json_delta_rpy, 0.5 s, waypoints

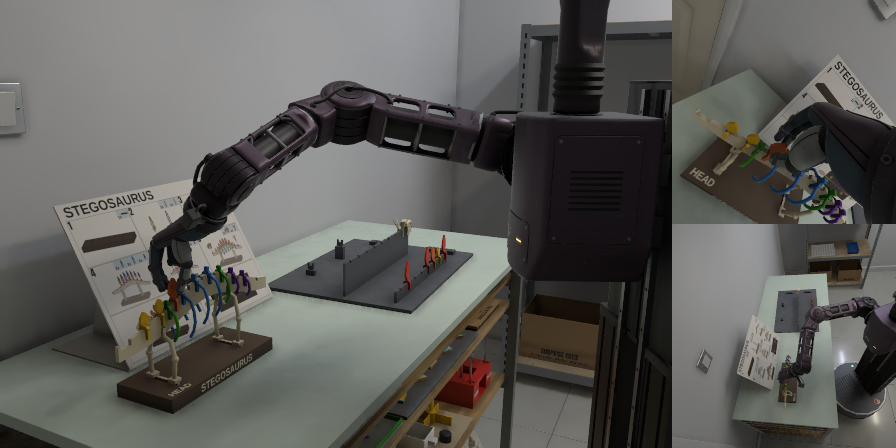R 632 -16 166, 4 -2 -100, 91 -41 5, 15, tips 12 26 104, 20 53 106, 6 53 105, -8 34 56, -18 33 50. Base. Camera 342 908 474, 4 -97 -22, -100 -4 0

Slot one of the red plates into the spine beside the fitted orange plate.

{"arm": {"position": {"x": -7.4, "y": -58.0, "z": 43.0}, "thumb": {"thumb_x": -0.1, "thumb_y": -0.6, "thumb_z": 0.1}, "index": {"index_x": 0.0, "index_y": 0.1, "index_z": 0.0}, "middle": {"middle_x": 0.0, "middle_y": 0.1, "middle_z": 0.0}, "ring": {"ring_x": 0.0, "ring_y": 0.0, "ring_z": 0.1}, "little": {"little_x": 0.5, "little_y": 0.0, "little_z": -0.6}}, "base": {"forward": 0.0, "left": -0.2, "turn_left": 0.0}}
